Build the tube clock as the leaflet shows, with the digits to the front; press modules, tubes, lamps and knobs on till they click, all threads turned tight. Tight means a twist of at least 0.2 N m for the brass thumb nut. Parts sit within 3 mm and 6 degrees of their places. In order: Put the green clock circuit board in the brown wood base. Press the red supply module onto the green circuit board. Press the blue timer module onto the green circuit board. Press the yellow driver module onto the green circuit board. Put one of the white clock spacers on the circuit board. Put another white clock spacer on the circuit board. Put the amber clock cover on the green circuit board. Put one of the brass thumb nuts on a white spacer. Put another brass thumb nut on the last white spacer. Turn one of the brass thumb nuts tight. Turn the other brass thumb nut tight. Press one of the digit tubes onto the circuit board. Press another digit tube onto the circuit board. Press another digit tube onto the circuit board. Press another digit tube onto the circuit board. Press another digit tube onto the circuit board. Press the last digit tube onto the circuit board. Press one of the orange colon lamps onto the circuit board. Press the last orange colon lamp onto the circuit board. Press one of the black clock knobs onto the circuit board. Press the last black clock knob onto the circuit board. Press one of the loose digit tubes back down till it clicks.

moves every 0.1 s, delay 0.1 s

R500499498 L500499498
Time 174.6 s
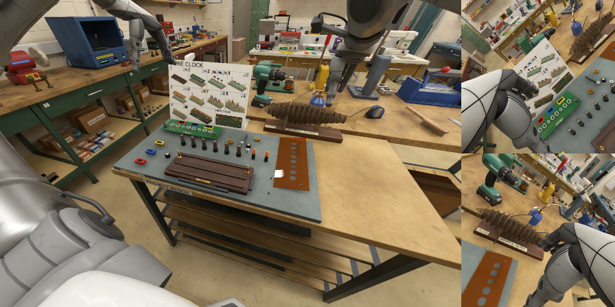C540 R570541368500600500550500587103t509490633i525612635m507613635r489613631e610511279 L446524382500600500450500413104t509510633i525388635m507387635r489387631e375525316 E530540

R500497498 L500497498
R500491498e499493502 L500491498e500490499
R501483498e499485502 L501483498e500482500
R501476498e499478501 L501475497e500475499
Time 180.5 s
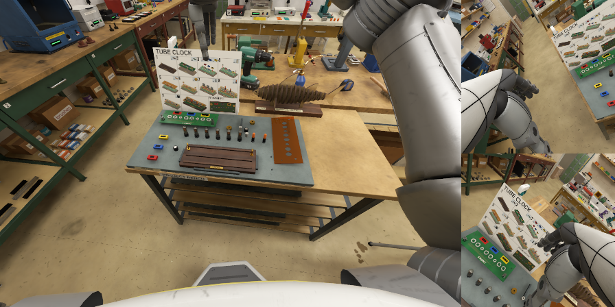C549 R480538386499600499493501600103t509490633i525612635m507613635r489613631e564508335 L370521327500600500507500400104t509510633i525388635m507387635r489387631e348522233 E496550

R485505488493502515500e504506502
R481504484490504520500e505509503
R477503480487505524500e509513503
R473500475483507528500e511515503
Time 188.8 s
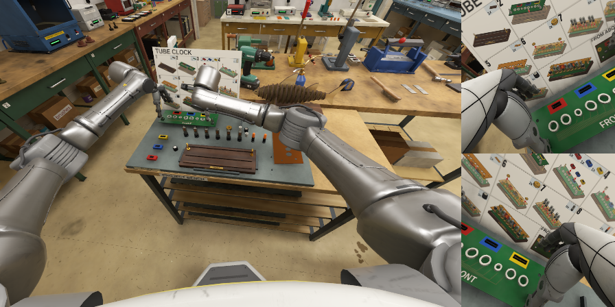C549 R473613415488599502512499599103t509490633i525612635m506613635r489613631e549572336 L421613421512599499489501401104t509510633i525388635m507387635r489387631e391577311 E496550

hold
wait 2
L501498497
L501497497
hold
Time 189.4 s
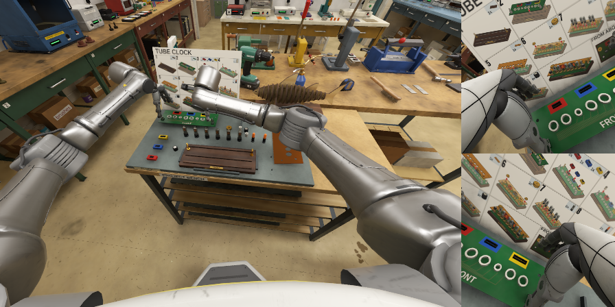C549 R473613416488599502512499599103t509490633i525612635m506613635r489613631e549572336 L420613421512599500489501401104t509510633i525388635m507387635r489387631e390577311 E496550

hold
hold
R501502497 L502502499
R501507496 L503507499
R501513497500500501500 L502513499
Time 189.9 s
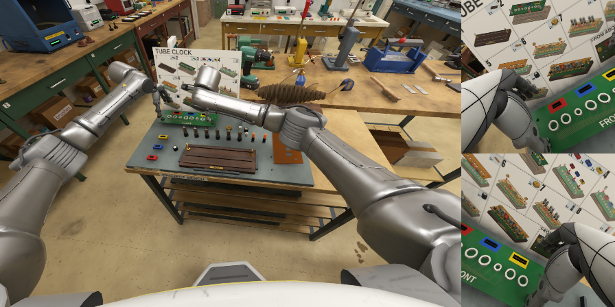C549 R473613415488599502512499599103t509490633i525612635m506613635r489613631e549573336 L420613421512599500489501401104t509510633i525388635m507387635r489387631e390577311 E496550

R501517499 L501517499
R501518499 L501518499
R501516498 L502516498
R501513498 L502513498
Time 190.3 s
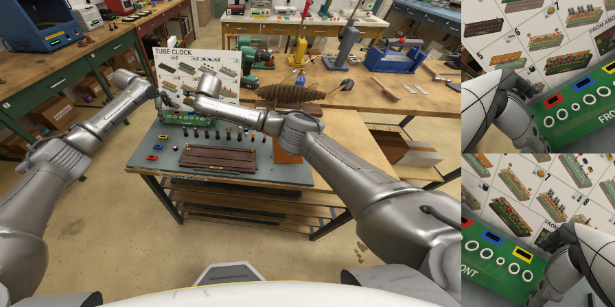C549 R473620415487599502512500599103t509490633i525612635m506613635r489613631e549577334 L421620421512599499489501401104t509510633i525388635m507387635r489387631e392580310 E496550

R501510498 L501510498
R501507499 L501507499
R501505499 L501504499
hold
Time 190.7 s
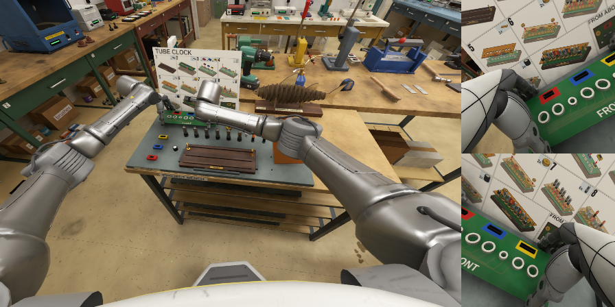C549 R473625415487599502512500599103t509490633i525612635m506613635r489613631e549579333 L421625421512599499489501401104t509510633i525388635m507387635r489387631e392583310 E496550

hold
L501499499
hold
hold
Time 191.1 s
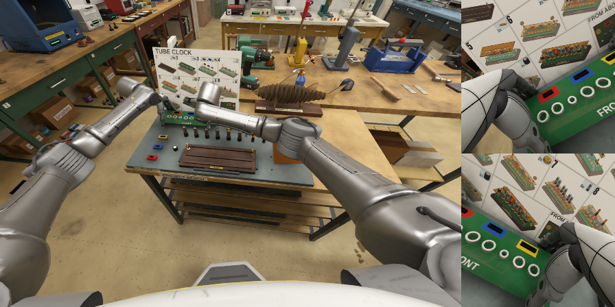C549 R473626415487599502512499599103t509490633i525612635m506613635r489613631e549580333 L421626421512599500489501401104t509510633i525388635m507387635r489387631e393583310 E496550

hold
L502498498
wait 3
Rt500503501i500497501m500496500r500497500 Lt500497501i500503501m500503500r500504500
Rt501505501i500495501m500495500r500495500 Lt501495501i500505501m500505500r500505500
Rm500495500r500495500 Lm500505500r500505500
